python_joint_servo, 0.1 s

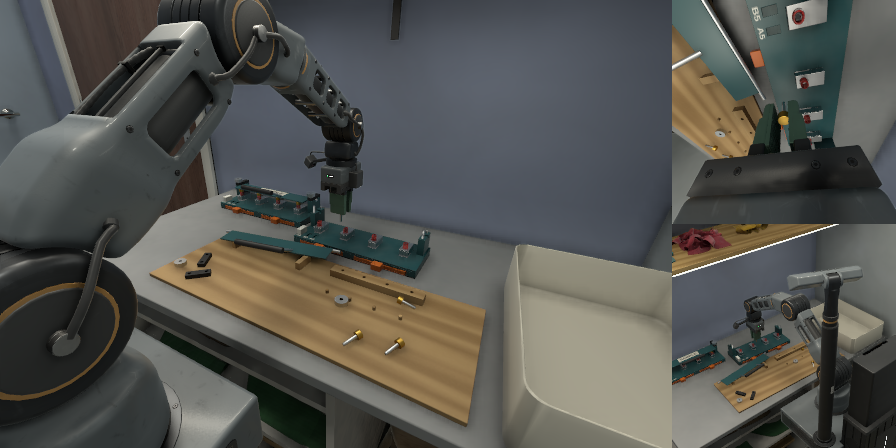R joints -1 43 74 0 63 -86, 614 10 119, 0 0 -100, 100 -6 0, 13. Torso joints 438. Base. Camera 11 -287 377, 81 42 -41, 46 -89 1
arm.servo_j([-0.018, 0.747, 1.296, -0.002, 1.101, -1.494])
arm.gripper.move(0.013)
torso.move(0.438)
base.move(0.000, 0.000, 0.000)

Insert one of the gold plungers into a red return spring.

arm.servo_j([-0.099, 0.832, 1.147, 0.002, 1.164, -1.416])
arm.gripper.move(0.010)
